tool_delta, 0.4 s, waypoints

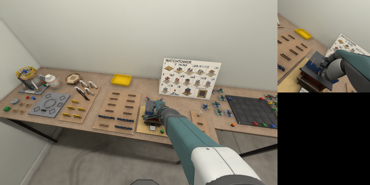R 96 566 317, -14 99 9, 19 -6 98, 0, tips 15 40 124, 25 53 126, 6 54 125. Base. Head 91 50. Camera 732, 0 77 64, 100 0 0

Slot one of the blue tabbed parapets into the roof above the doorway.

R499500506500500500501t504520492i496488495m499491495 B501500500 E499500
